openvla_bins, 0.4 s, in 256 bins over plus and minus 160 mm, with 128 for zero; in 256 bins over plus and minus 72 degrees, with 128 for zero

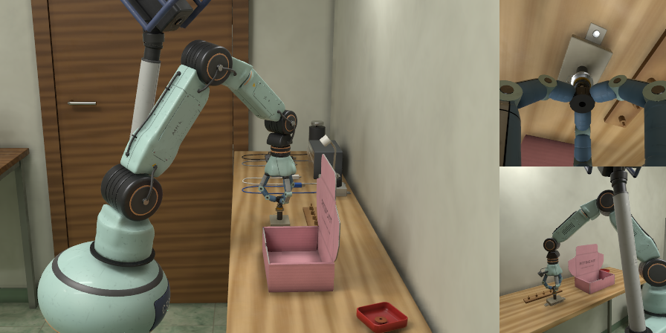R 93 109 1864, 0 96 27, 99 3 -13, 18, tips 0 -17 132, 14 9 132, -15 8 132. Base. Camera 681, 0 -96 -27

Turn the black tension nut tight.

128 128 128 129 209 151 5 128 128 128 128 128 128 128 128 128 128 128 128
